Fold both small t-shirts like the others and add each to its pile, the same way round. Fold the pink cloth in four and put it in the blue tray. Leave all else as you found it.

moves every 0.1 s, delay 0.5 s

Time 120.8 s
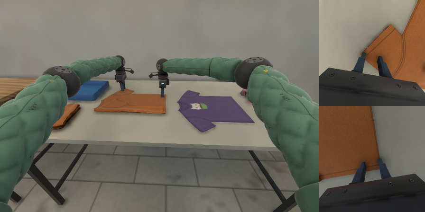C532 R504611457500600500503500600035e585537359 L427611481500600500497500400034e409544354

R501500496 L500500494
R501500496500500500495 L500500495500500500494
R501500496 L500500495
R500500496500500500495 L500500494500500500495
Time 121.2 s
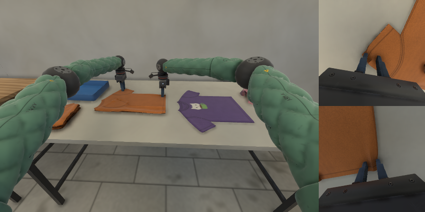C532 R504611456500600500503500600025e585537359 L427611480501600500497500400025e408543354

R500500495 L500500494
R500500495500500500497 L500500495500500500497
R501500496 L500500495
R501500496500500500503 L500500495500500500503
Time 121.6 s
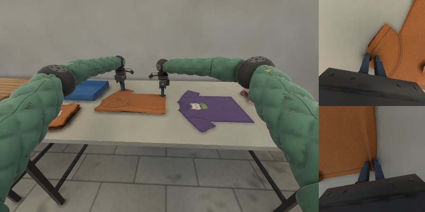C532 R504611455500600500503500600015e586536359 L426611479500600500497500400015e405542353

hold
hold
R500500498500500500495 L501500497500500500495
hold
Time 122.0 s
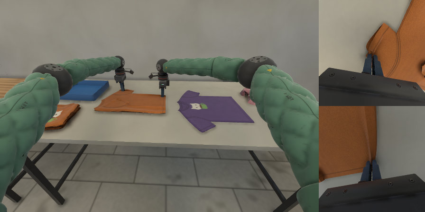C532 R504611454500600500503500600005e587536358 L426611478500600500497500400005e403541353

hold
hold
hold
hold
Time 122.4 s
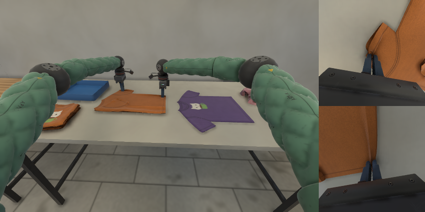C532 R504611453500600500503500600006e588536358 L426611477500600500497500400006e402541352

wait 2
R500499499502500500500 L500496497501500501500
R500497498503500500500 L500492497503500501500
R501494498504500500500 L500486495505500500500
R501492498506500500500 L500481493506500499500
R500490496507500500500 L500478489506500499500
